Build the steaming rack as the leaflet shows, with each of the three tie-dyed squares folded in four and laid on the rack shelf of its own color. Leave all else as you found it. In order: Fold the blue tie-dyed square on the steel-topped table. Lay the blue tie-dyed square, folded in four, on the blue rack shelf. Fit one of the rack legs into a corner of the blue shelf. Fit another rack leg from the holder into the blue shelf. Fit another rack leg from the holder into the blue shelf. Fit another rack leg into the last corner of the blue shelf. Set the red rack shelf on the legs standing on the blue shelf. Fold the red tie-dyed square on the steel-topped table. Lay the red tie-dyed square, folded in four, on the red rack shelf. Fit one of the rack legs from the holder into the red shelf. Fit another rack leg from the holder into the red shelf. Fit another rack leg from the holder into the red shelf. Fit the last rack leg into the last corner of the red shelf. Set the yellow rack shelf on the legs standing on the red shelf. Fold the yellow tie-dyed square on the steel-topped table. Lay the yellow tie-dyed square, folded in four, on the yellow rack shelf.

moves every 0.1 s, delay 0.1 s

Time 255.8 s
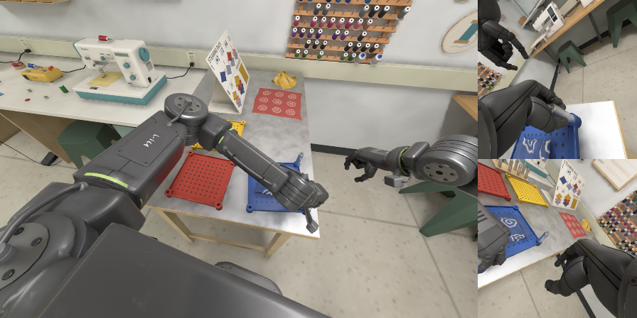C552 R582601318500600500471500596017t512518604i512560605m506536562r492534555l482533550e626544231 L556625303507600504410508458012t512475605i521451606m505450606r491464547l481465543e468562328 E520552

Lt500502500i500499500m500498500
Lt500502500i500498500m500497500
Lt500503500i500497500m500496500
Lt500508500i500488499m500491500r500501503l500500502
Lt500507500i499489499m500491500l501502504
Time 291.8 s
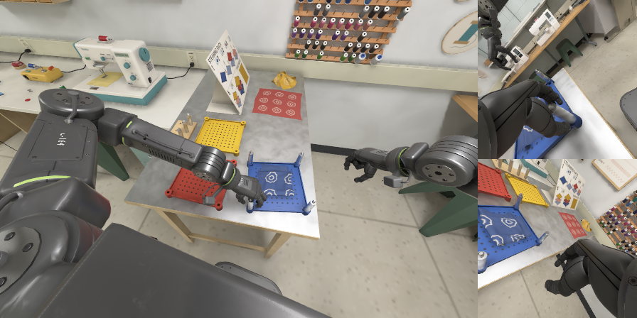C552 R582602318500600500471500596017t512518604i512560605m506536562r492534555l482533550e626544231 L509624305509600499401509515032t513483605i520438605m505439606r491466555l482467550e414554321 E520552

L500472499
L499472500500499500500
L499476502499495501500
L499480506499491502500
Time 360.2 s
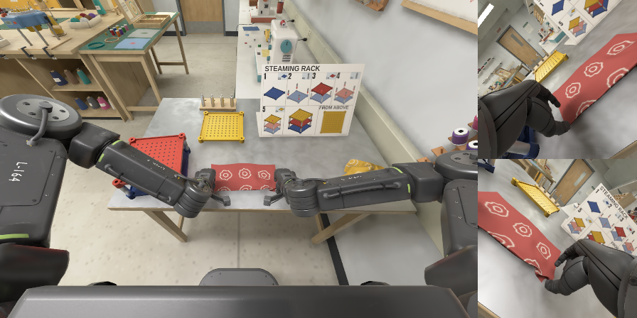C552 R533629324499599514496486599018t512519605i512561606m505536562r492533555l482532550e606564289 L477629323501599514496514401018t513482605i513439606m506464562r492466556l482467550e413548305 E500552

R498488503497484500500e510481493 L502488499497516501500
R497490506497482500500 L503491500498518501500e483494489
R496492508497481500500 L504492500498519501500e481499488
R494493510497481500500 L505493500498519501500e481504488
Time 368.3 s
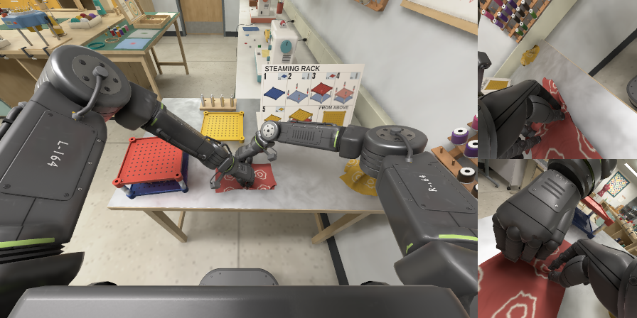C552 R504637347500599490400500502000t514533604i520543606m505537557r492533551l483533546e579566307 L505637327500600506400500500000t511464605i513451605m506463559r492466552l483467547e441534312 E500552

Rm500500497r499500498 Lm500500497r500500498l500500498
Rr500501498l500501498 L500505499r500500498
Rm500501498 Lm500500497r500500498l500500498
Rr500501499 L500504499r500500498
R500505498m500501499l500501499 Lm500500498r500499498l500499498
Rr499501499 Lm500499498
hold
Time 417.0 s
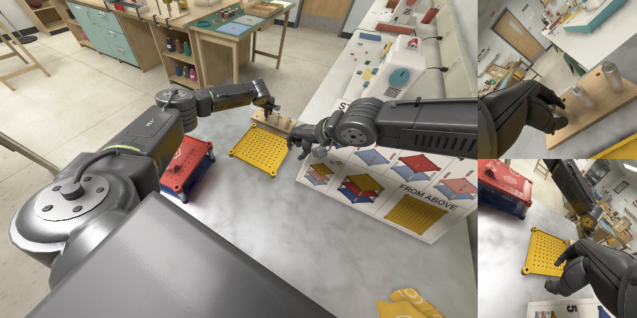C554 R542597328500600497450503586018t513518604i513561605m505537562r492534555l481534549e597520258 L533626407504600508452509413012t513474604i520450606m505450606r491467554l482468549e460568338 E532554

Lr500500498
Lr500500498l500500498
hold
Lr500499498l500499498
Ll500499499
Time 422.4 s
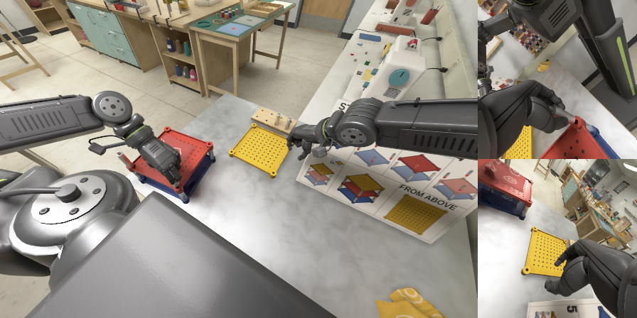C554 R542597328500600497450503586018t513518604i513561605m505537562r492534555l481534549e598521258 L454599307508600495417509555011t513475605i520451605m506451605r492463547l482465543e382541274 E532554

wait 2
L500501499
L500503499
L500505499
L500506499
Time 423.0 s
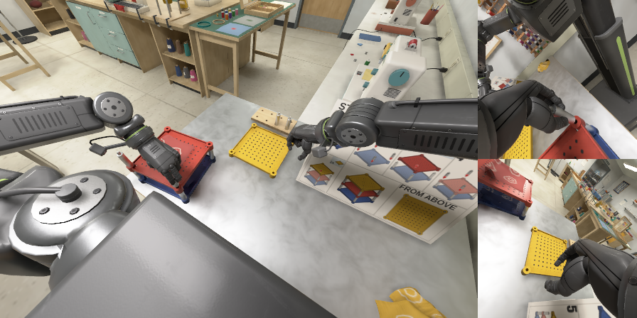C554 R542597328500600497450503586018t513518604i513561605m505537562r492534555l481534549e598521258 L454600307508600495417509555011t513475605i520451605m506451605r492463547l482465543e382541274 E532554

L500506499
L501506499
L501505499
L500505498
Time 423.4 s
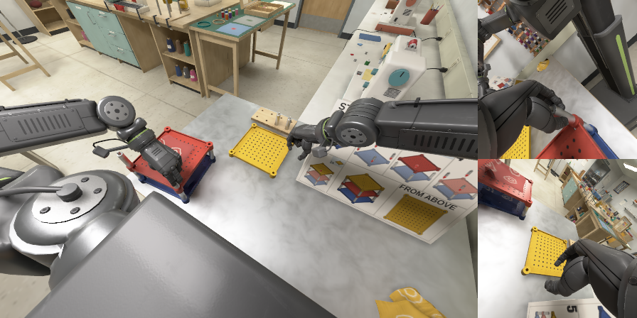C554 R542597328500600497450503586018t513518604i513561605m505537562r492534555l481534549e598521258 L454602307508600495417509555011t513475605i520451605m506451605r492463547l482465543e382541275 E532554

L500505498
L500506499
hold
L500499499
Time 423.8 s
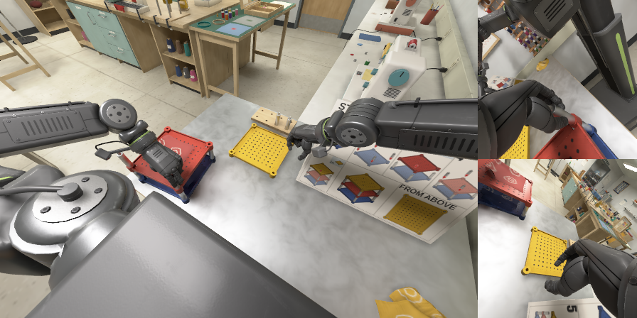C554 R542597328500600497450503586018t513518604i513561605m505537562r492534555l481534549e598521259 L454604307508600495417509555011t513475605i520451605m506451605r492463547l482465543e382541276 E532554

Lt500490497i499504499
hold
hold
hold
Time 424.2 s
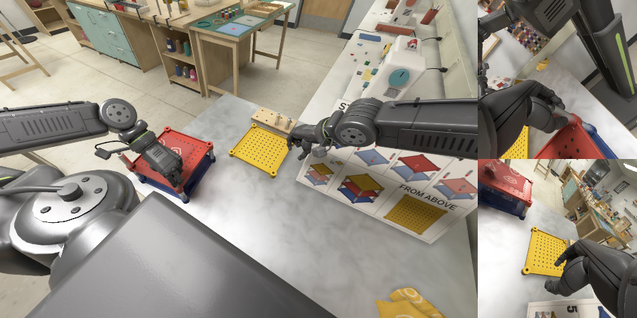C554 R542597328500600497450503586018t513518604i513561605m505537562r492534555l481534549e598521258 L454604307508600495417509555011t513474605i520451606m506451605r492463547l482465543e382541275 E532554

hold
Lt500492498m499504499
Lt500496499i500502499m500502499
Lt500501500i500499500m500499500
Lt500501500
Lt500502500i500498500m500498500
Lt500502500i500497500m500498500
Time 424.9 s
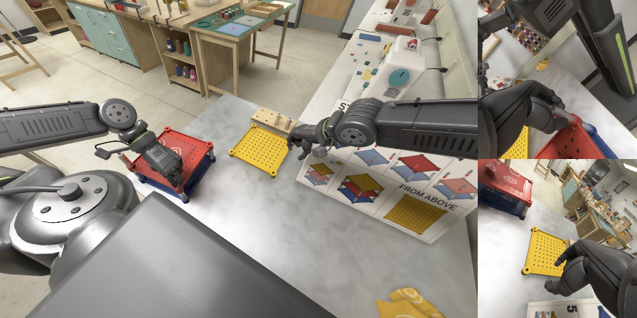C554 R542597328500600497450503586018t513518604i513561605m505537562r492534555l481534549e598521258 L454604307508600495417509555014t513476605i520449606m506449605r492463547l482465543e382541275 E532554

Lt500504500i500495500m500495500
Lt500508500i500490500m500490500r500500503l500501503
Lt500505500r500502505
Lr500502506l501501505
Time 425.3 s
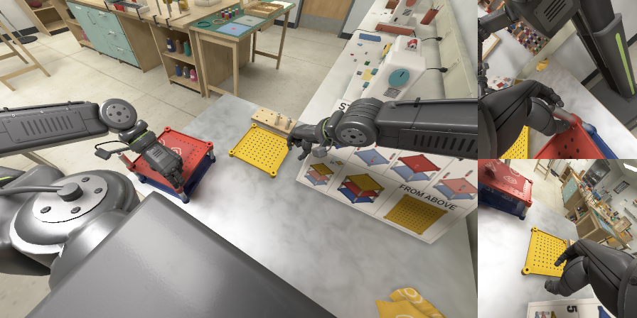C554 R542597328500600497450503586018t513518604i513561605m505537562r492534555l481534549e598521258 L454604307508600495417509555027t513482605i520442606m506442605r492464549l482466544e382541275 E532554

Lr500501503
Lr500500502l500500502
Lr500500502l500500501
Ll500500501
hold
Lr500501501l500500501
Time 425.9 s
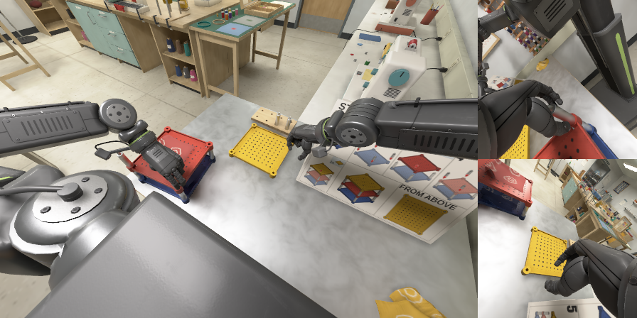C554 R542597328500600497450503586018t513518604i513561605m505537562r492534555l481534549e598521258 L454604307508600495417509555032t513483605i520439605m506438605r492466555l482467549e382541275 E532554

hold
L500494499
L500487499l500501501
L500482499
L501479498
L501479498
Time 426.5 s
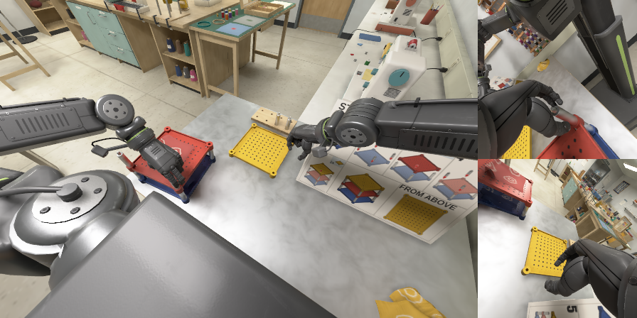C554 R542597328500600497450503586018t513518604i513561605m505537562r492534555l481534549e598521258 L454600307508600495417509555032t513483605i520439605m506438605r492466555l482467550e382541274 E532554

L501479498e501492498
L500479499e502489499
L500480499e502487499
L500485498e502491499
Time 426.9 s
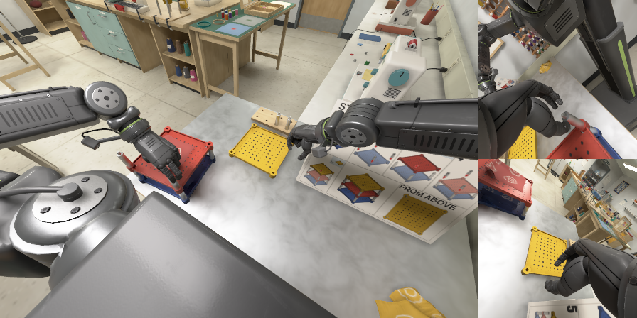C554 R542597328500600497450503586018t513518604i513561605m505537562r492534555l481534549e598521258 L454593307507600496417509555032t513483605i520439605m506438605r492466555l482468550e382539273 E532554

L501491498
hold
hold
hold
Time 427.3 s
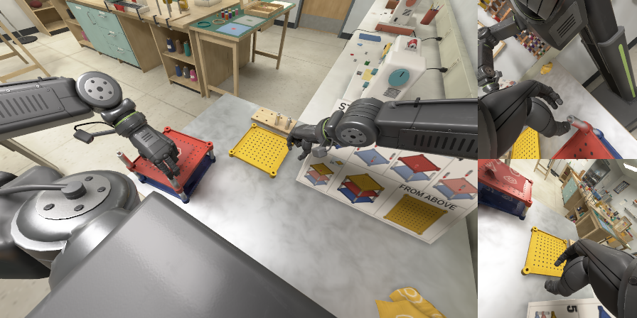C554 R542597328500600497450503586018t513518604i513561605m505537562r492534555l481534549e598521258 L454589307507600495417509555032t513483605i520439605m506438605r492466555l482468550e382537272 E532554

L504499503500498500500
L509497507500495500500
L516496515500491500500
L522495521500487500500
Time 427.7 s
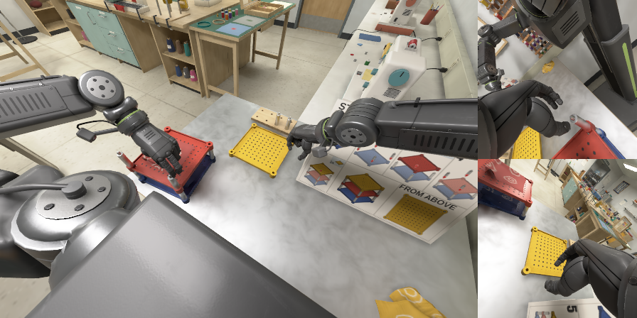C554 R542597328500600497450503586018t513518604i513561605m505537562r492534555l481534549e598521258 L456589309508600495415509552032t513483605i520439605m506438605r492466555l482468550e383537274 E532554

L528495527500483500500
L531495530500481500500
L533496532501480500500
L534497533501480500500
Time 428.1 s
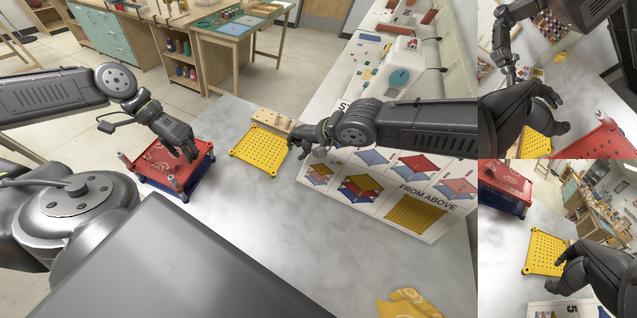C554 R542597328500600497450503586018t513518604i513561605m505537562r492534555l481534549e598521258 L465588318508600496407508535032t513483605i520439605m506438605r492466555l482468550e384538282 E532554

L535498533501480499500
L535498534501480499500
L536499534501480499500
L536501535501481499500
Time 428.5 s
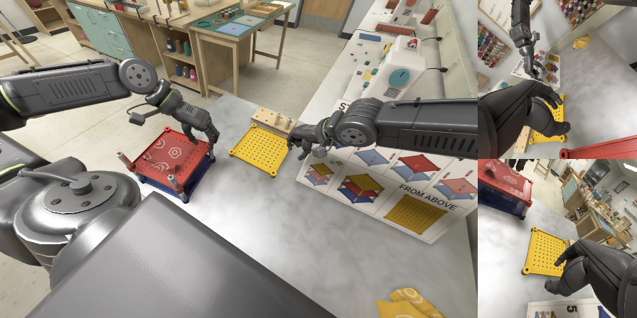C554 R542597328500600497450503586018t513518604i513561605m505537562r492534555l481534549e598520258 L476587330508600498401508513032t513483605i520439605m506438605r492466555l482468550e388541295 E532554

L537503535501482499500
L537504536501482500500
L537506536501482500500
L538507536501481500500
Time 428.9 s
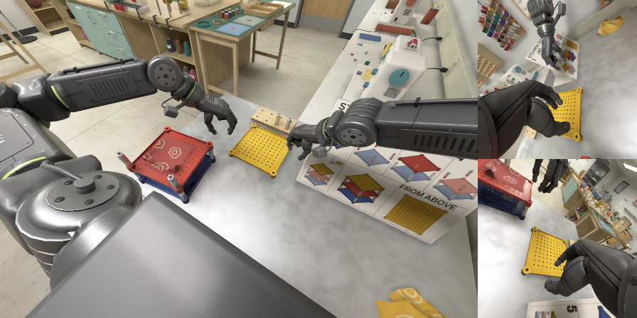C554 R542597328500600497450503586018t513518604i513561605m505537562r492534555l481534549e598520258 L489588343508600499401508492032t513483605i520439605m506438605r492466555l482468550e395547308 E532554

L538509536502481499500
L538510537502482500500
L538511537502482500500e537517531
L538512537501482500500e540518529
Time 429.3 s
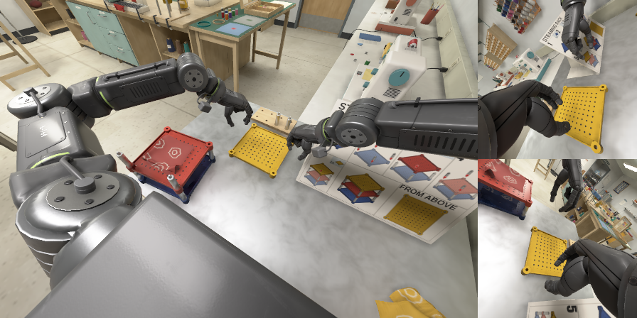C554 R542597328500600497450503586018t513518604i513561605m505537562r492534555l481534549e598520258 L503592357508600501405508468032t513483605i520439605m506438605r492466555l482468550e409557323 E532554

L539513537502482500500e542516527
L538515537501481500500
L538515537502481500500
L537515537502481500500
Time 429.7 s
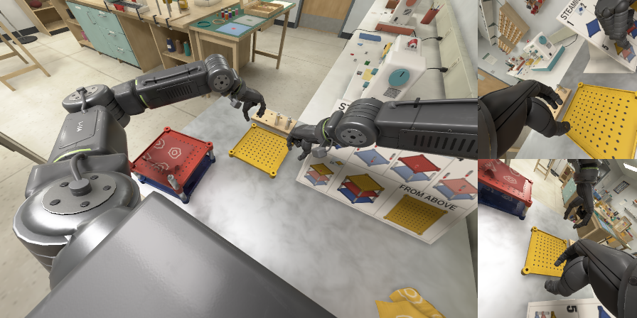C554 R542598328500600497450503586018t513518604i513561605m505537562r492534555l481534549e598520258 L514597369507600503413508451032t513483605i520439605m506438605r492466555l482468550e419561329 E532554

L537516536502482500500
L537516535502482500500
L538516536502483500500
L539516537501484500500
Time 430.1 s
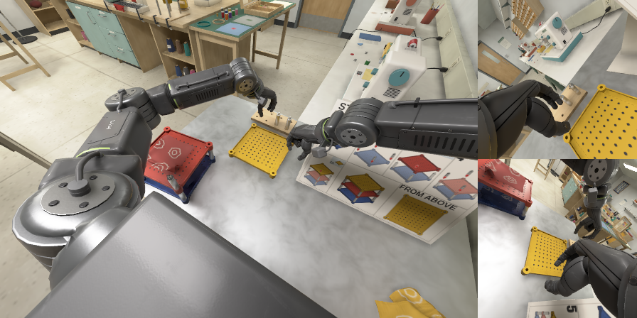C554 R542597328500600497450503586018t513518604i513561605m505537562r492534555l481534549e598520258 L529603383506600505427508433032t513483605i520439605m506438605r492466555l482468550e439567336 E532554

L540518539501485500500e560506507
L539521538502485500500
L530525530502487500500
L520529520502489500500
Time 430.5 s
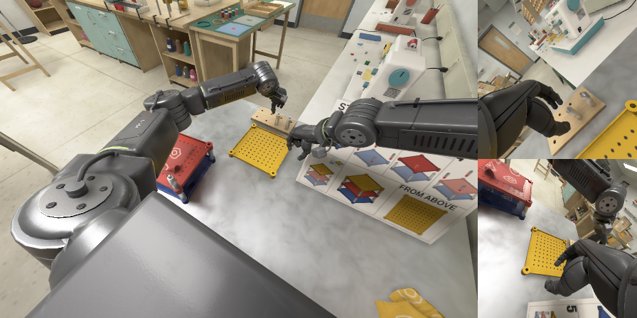C554 R542598328500600497450503586018t513518604i513561605m505537562r492534555l481534549e597520258 L541610396506600505439508421032t513483605i520438605m506438605r492466555l482468550e459570338 E532554

L510535510
L504538504
L500535500
L499526499
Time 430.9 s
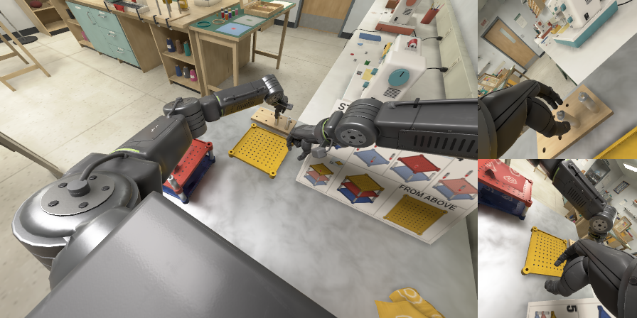C554 R542598328500600497450503586018t513518604i513561605m505537562r492534555l481534549e597520258 L544622399505600506444508418032t513483605i520438605m506438605r492466555l482468550e465575336 E532554

L499515499
L500506499
hold
hold
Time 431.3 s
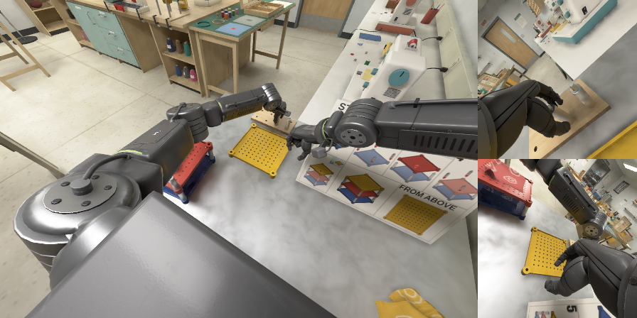C554 R542598328500600497450503586018t513518604i513561605m505537562r492534555l481534549e597520258 L544626399505600507444508418032t513483605i520438605m506438605r492466555l482468550e466576335 E532554

hold
Le502497501
Le502489504
Le501482506
Le502477507
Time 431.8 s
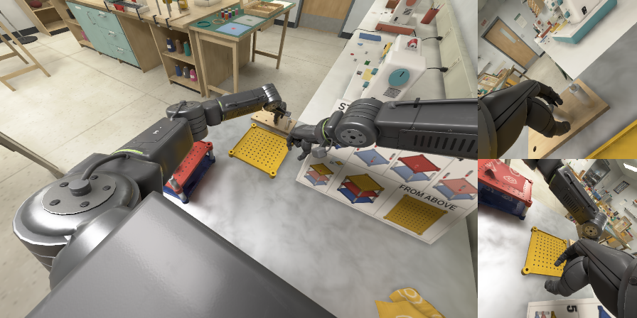C554 R542598328500600497450503586018t513518604i513561605m505537562r492534555l481534549e597520258 L544627399505600507444509418032t513483605i520438605m506438605r492466555l482468550e466575336 E532554

Le504474507
Le505472506
Le508471505
Le510473504
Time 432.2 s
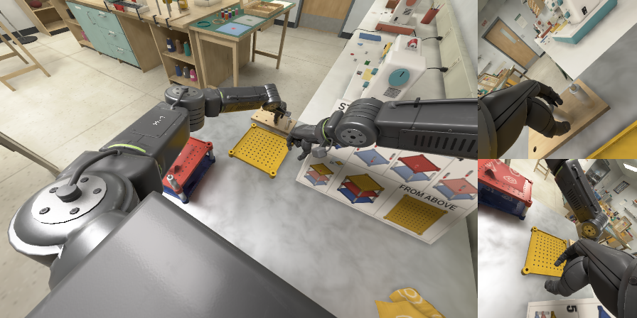C554 R542597328500600497450503586018t513518604i513561605m505537562r492534555l481534549e597520258 L544627399505600507444509418032t513483605i520438605m506438605r492466555l482468550e466567338 E532554

Le509479502
hold
hold
hold
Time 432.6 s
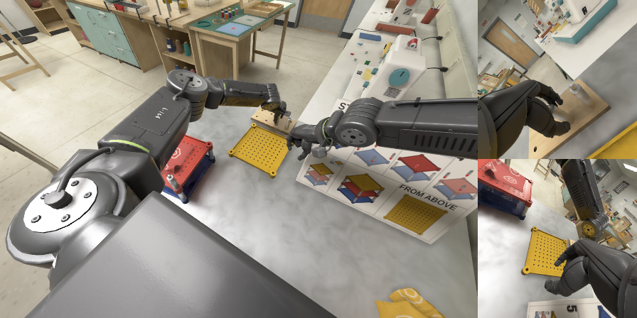C554 R542597328500600497450503586018t513518604i513561605m505537562r492534555l481534549e597520258 L544626399505600507444509418032t513483605i520438605m506438605r492466555l482468550e468559339 E532554

hold
L499499498
L498498499501499501500
hold
hold
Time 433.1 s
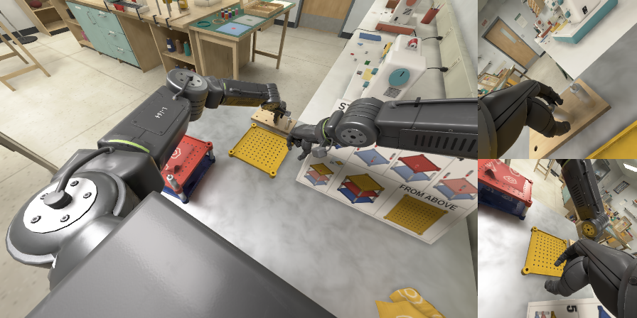C554 R542597328500600497450503586018t513518604i513561605m505537562r492534555l481534549e597520258 L544626399505600507444509417032t513483605i520438605m506438605r492466555l482468550e468558339 E532554

L499499499500500500500
hold
hold
hold
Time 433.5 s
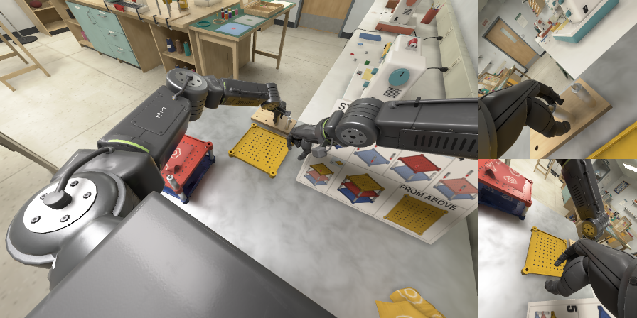C554 R542597328500600497450503586018t513518604i513561605m505537562r492534555l481534549e597520258 L543626399505600507444509417032t513483605i520438605m506438605r492466555l482468550e468558339 E532554

hold
hold
L499499497
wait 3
Lt500496500i500503500m500503500
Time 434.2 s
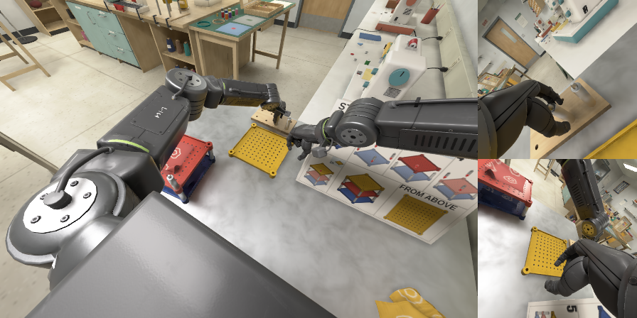C554 R542597328500600497450503586018t513518604i513561605m505537562r492534555l481534549e597520258 L543626399505600507444509418032t513483605i520438605m506438605r492466555l482468550e467558340 E532554

Lt500494500i500506500m500505500
Lm500505500
Lt500495500i500506500m500505500
Lt500495500i500506500m500505500
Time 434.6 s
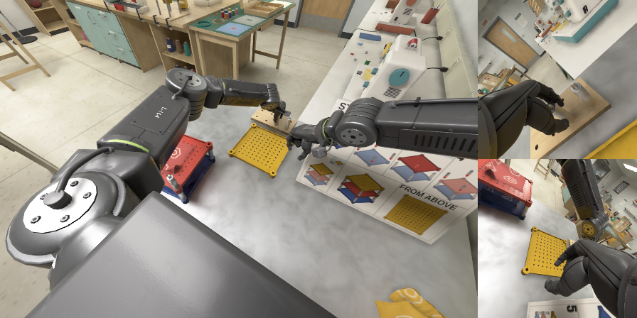C554 R542597328500600497450503586018t513518604i513561605m505537562r492534555l481534549e597520258 L543626399505600507444509417022t513478605i520444606m506443605r492466555l482468550e467558340 E532554

Li500506500m500505500
Lt500495500i500506500m500505500
Lt500499500i500501500m500505500
hold
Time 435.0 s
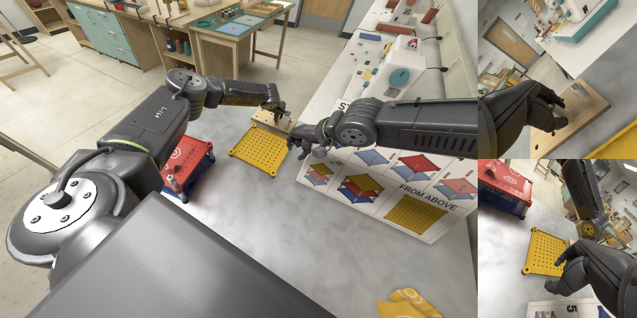C554 R542597328500600497450503586018t513518604i513561605m505537562r492534555l481534549e597520258 L543626399505600507444509417013t513475605i521449606m506448606r492466555l482468550e467558340 E532554

Lt500493498i499505499m499502499l501500499
Lt501490497i499506498r500500498l501500498
Lm500502498
Li499506498m500503498r500500497l501500498
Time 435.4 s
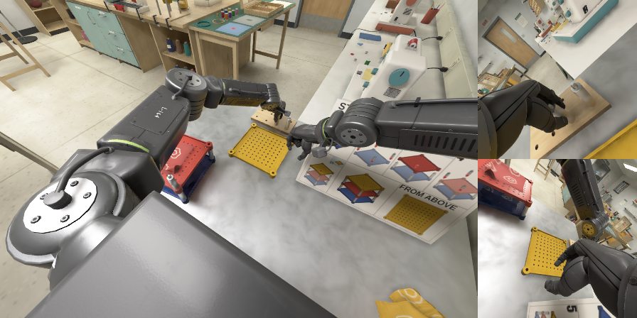C554 R542597328500600497450503586018t513518604i513561605m505537562r492534555l481534549e597520258 L543626399505600507444509417012t512474605i521450606m505449606r492466554l482468549e467558340 E532554

Lt501492498l500500498
Lr500500498l500500498
hold
Lm500503499r500499498l500499498
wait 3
Lr499499499l500499499
hold
hold
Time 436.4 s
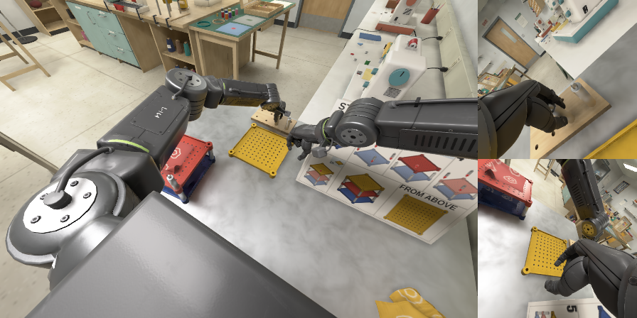C554 R542597328500600497450503586018t513518604i513561605m505537562r492534555l481534549e597520258 L543626399505600507444509417011t512474605i521450606m505450605r492465550l482466545e467558340 E532554

L500493499
L500485498
L499471498e496483502
L498460497
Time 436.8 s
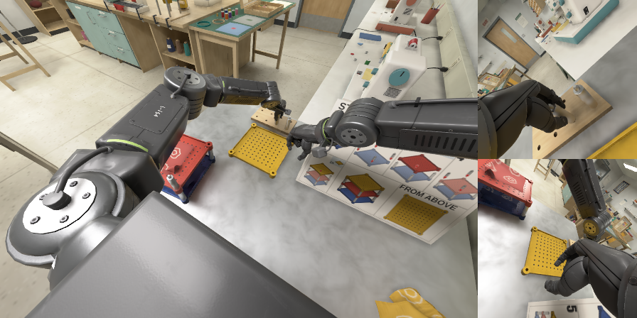C554 R542597328500600497450503586018t513518604i513561605m505537562r492534555l481534549e597520258 L543622399505600507444509418011t512474605i521450606m505450605r491465549l482465544e466556340 E532554

L495453497
L492454495t501491498i498506498
L484460494t501490497i498507498m500504499r500500499
L476467492500501500500t502489497l500500499
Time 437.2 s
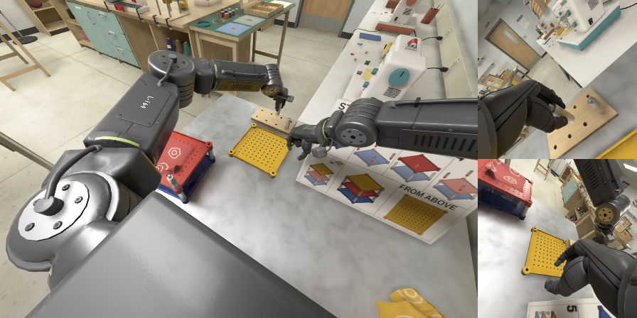C554 R542597328500600497450503586018t513518604i513561605m505537562r492534555l481534549e597520258 L541609398505600508444509417011t512474605i521450606m505450605r491465549l482465544e462549341 E532554

L465474490r500499498
L456478487e455485496
L448481485499501500500t501489497
L443483484
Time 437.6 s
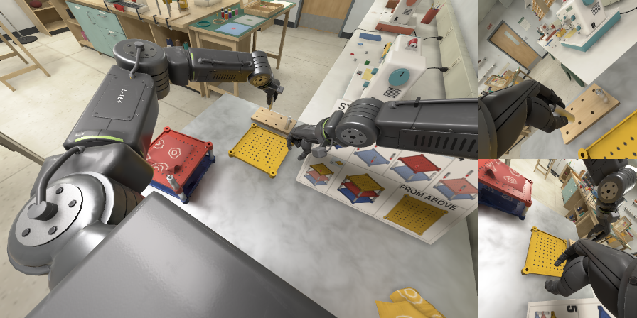C554 R542597328500600497450503586018t513518604i513561605m505537562r492534555l481534549e597520258 L530600395505600508444510418011t513473605i520450606m505450605r491464548l482465543e449544340 E532554

L440486483
L439489483
L442492484
L445493484499501501500
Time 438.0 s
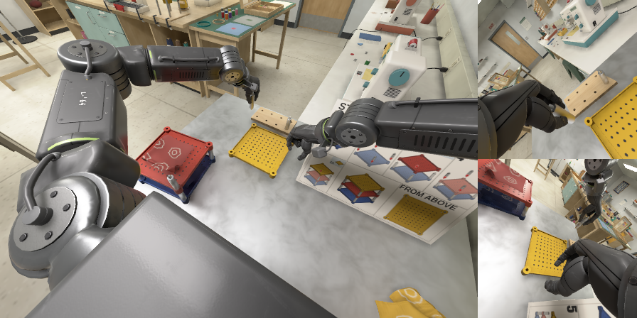C554 R542597328500600497450503586018t513518604i513561605m505537562r492534555l481534549e598520258 L510595390505600508443509418011t512473605i520450606m505450605r491464548l482465543e429542335 E532554

L448495485
L448496485
L448496485500501500500
L448496485
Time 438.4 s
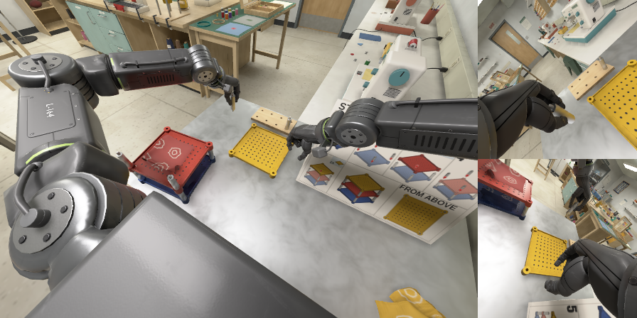C554 R542597328500600497450503586018t513518604i513561605m505537562r492534555l481534549e598520258 L492594386505600507442509419011t512473605i520450606m505450605r491464548l482465543e413544326 E532554

L448497485
L448497485499501500500
L448497485
L447497485
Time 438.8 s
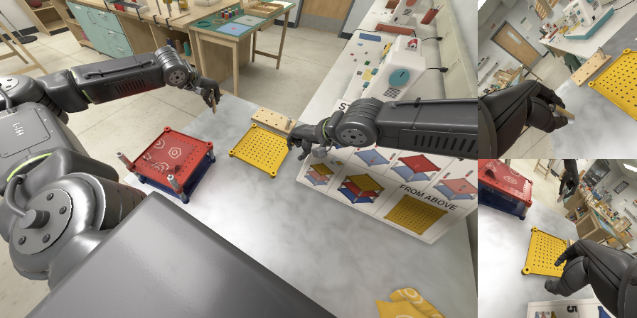C554 R542597328500600497450503586018t513518604i513561605m505537562r492534555l481534549e598520258 L474593381506600507442509419011t512473605i520450606m505450605r491464548l482465543e400548314 E532554

L447498485500501501500
L447499485e479517462
L446499484
L444500484
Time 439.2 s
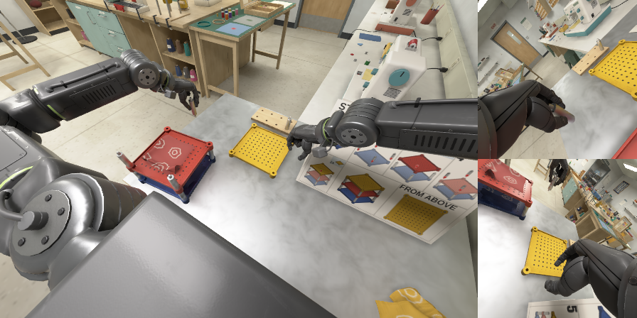C554 R542597328500600497450503586018t513518604i513561605m505537562r492534555l481534549e598520258 L456592376505600508441509420011t512473605i520450606m505450605r491464548l482465543e390553301 E532554

L441503483499501500500
L441505483
L453508486
L468511491e496510480
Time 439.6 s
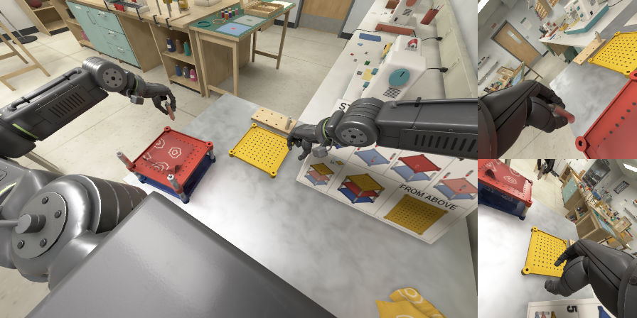C554 R542597328500600497450503586018t513518604i513561605m505537562r492534555l481534549e598520258 L437593371506600507440509421011t512473605i520450606m505450605r491464548l482465543e385558286 E532554

L484514495t501491498l500499499
L494515497t501492498m500503499l501500500
L499511498i499506498r500500501
Lm500502499l501501501
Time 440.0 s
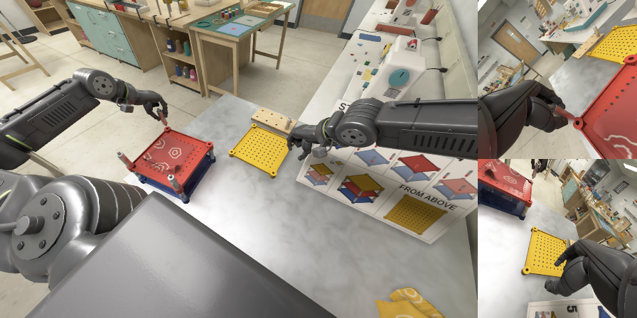C554 R542598328500600497450503586018t513518604i513561605m505537562r492534555l481534549e598521258 L431599370506600507440509421011t512474605i520450606m505450605r491464547l482465543e384561281 E532554

Lr500501501
hold
L500499499
hold
L500500499
L501502498
